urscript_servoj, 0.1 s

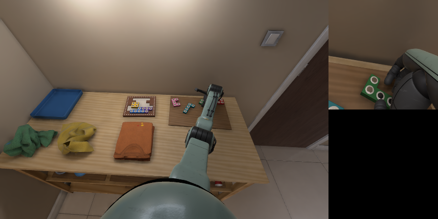R joints 20 49 45 2 -57 9, 848 -237 29, 6 13 -99, 89 -45 0, 21, tips 23 28 128, 23 84 130, 8 52 89, -13 49 79. Torso joints 587. Base. Camera 108 6 765, 66 5 -75, 8 -100 0
servoj([0.3445, 0.8590, 0.7905, 0.0434, -0.9962, 0.1641])
rq_move(209)
set_thumb([0.023, 0.028, 0.128])
set_index([0.023, 0.084, 0.130])
set_middle([0.008, 0.052, 0.089])
set_ring([-0.013, 0.049, 0.079])
set_torso([0.587])
set_base([0.000, 0.000, 0.0000])

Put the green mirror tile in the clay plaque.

servoj([0.3426, 0.8472, 0.7810, 0.0387, -0.9630, 0.1644])
set_index([0.023, 0.085, 0.130])
set_base([0.000, 0.000, 0.0003])
